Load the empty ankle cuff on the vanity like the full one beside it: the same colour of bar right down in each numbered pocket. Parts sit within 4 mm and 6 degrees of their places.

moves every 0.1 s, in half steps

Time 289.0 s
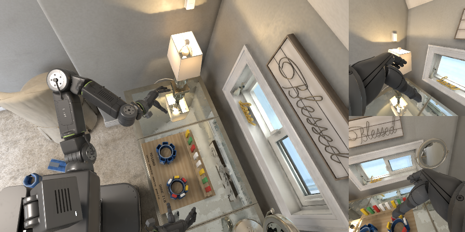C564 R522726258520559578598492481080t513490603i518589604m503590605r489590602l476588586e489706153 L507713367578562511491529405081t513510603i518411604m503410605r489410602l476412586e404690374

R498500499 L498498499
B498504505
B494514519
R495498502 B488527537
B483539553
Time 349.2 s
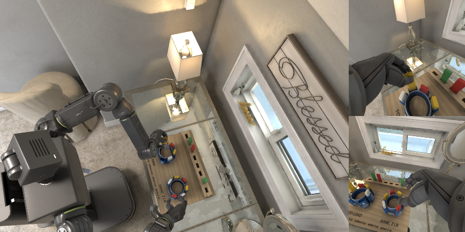C564 R518751267491582557599500517030t513518605i520561606m505561605r492534556l482533550e463725171 L507775344549587508516500401007t513470605i519451605m505449605r491464547l482465543e449691357

hold
L497508501
hold
hold
hold
L496518503
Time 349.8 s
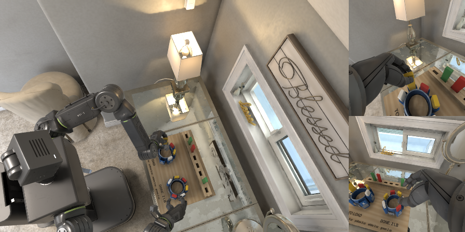C564 R518751267491582557599500517030t513518605i520561606m505561605r492534556l482533550e463725171 L507778344549587508516500401007t513470605i519451605m505449605r491464547l482465543e450692357

L498538504e513534505
L498558504e520552506
L498566504e521562511
L498562504
L496552503
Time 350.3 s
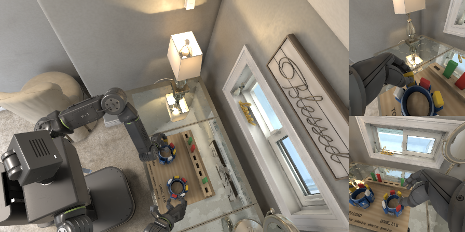C564 R518751267491582557599500517030t513518605i520561606m505561605r492534556l482533550e463725171 L508787345549587508516500401007t513470605i519451605m505449605r491464547l482465543e453701358

L496536503
L496524500
hold
L497504501
hold
Lt502487496i499511496
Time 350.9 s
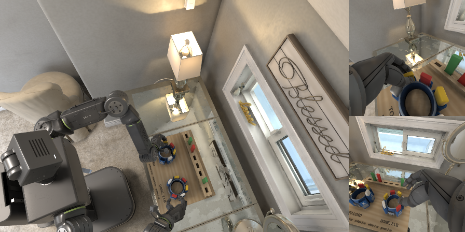C564 R518751267491582557599500517030t513518605i520561606m505561605r492534556l482533550e463725171 L508793345549586508516500401007t513470605i519451605m505449605r491464547l482465543e455705358

hold
hold
Lt501493498i499505498m500502499
L497498501t500499500i499500500m500499500
L497496501t500501500i499499500
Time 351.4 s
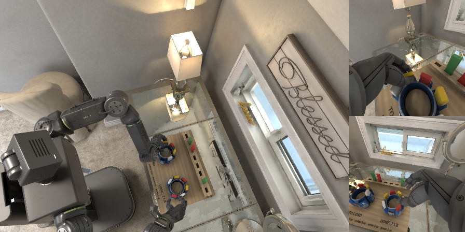C564 R518751267491582557599500517030t513518605i520561606m505561605r492534556l482533550e463725171 L508793345549587508516500401009t513471605i520450606m505449605r491464547l482465543e455705358

L497492501t500501500i499498500m500498500
L497478501500502500500t500502500i500498500m500498500
L497464501500506500500t500502500i500497500m500497500
L501452503500518500500t500508499i500492499m500492500r500500501l500501503
L504448502500532500500t500509499i500491499m500492500r500502505
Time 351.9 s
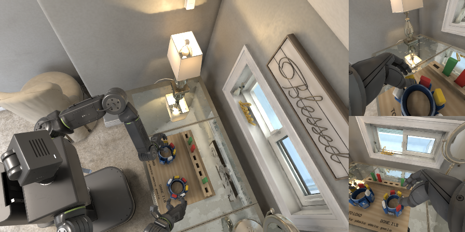C564 R518751267491582557599500517030t513518605i520561606m505561605r492534556l482533550e463725171 L508789345550587507513500401017t513475605i520446606m505445605r491464547l482465543e453702359

L514448503500542500500i500493500m500495500r500501504l501502505
L525454500500546500500t500504500l500500503
L537464499500548500500r500500502l500500502e477484535
L545476496500548500500l500500501e481506544
L549484497500548500500r500500502l500500501e485524551
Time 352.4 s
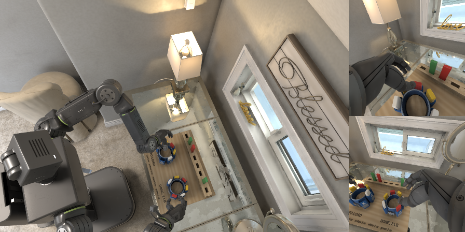C564 R518751267491582557599500517030t513518605i520561606m505561605r492534556l482533550e463725171 L513781344549587492483500401030t513482604i520439606m505440605r491466552l481466548e448696366

L552492496498548499500e486536552
L554496497499548497500r500500502l501500501e487540550
L556498498499550497500e489544546
L556498498501550498500e492540537
L556498498500550500500r500500501l500500501e492538532
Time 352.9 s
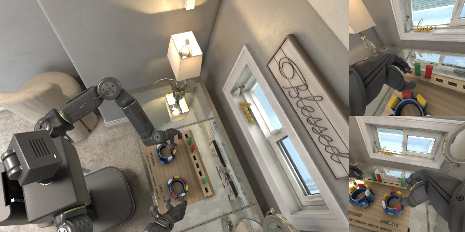C564 R518751267491582557599500517030t513518605i520561606m505561605r492534556l482533550e463725171 L525780342542587475448500414030t513482605i520439606m505440605r491466555l482466549e446703375

L555500495498548499500e495542527
L555500495498548499500l500501501
L555502495498548499500
L556500496498548499500e510532498
L556504496498548499500e512536495
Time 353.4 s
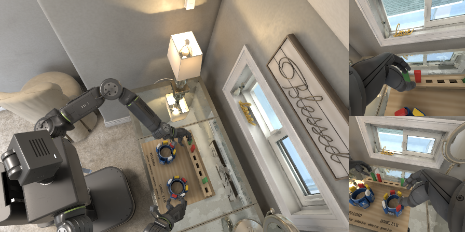C564 R518751267491582557599500517030t513518605i520561606m505561605r492534556l482533550e463725171 L536780341531587462423499436030t513482605i520439606m505440605r491466555l482467550e446709378

L556506496499548497500e518540487
L552512496499548497500e523548483
L550518495499548497500e521562482
L540528496499544497500
L530536500499538497500
